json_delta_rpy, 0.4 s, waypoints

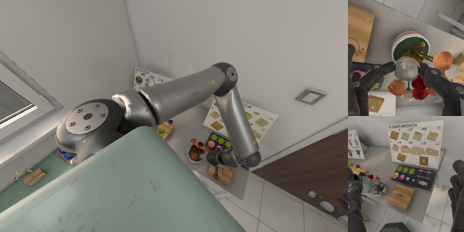R 474 -238 442, 55 71 -44, 68 -69 -25, 126, tips 0 -75 145, 23 74 147, 0 74 147, -23 74 147. L 392 97 166, 3 34 -94, -58 77 26, 30, tips 0 26 145, 23 -78 145, 0 -22 146, -23 -78 145. Base. Head 49 52. Camera 103 54 866, 40 47 -79, 76 -65 0

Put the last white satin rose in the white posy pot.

{"right": {"position": {"x": 0.1, "y": 0.2, "z": -0.1}, "rotation": {"roll": -0.1, "pitch": 0.0, "yaw": 0.0}}, "left": {"position": {"x": 2.6, "y": 8.9, "z": -16.4}, "rotation": {"roll": -0.1, "pitch": -0.1, "yaw": 0.0}, "grip": 0.12, "thumb": {"thumb_x": 0.0, "thumb_y": -10.1, "thumb_z": -2.9}, "index": {"index_x": 0.0, "index_y": 0.2, "index_z": 0.1}, "middle": {"middle_x": 0.0, "middle_y": 15.4, "middle_z": -5.5}, "ring": {"ring_x": 0.0, "ring_y": 0.3, "ring_z": 0.2}}, "base": {"forward": 0.1, "left": 0.2, "turn_left": 0.0}, "head": {"pan": -0.1, "tilt": -0.1}}
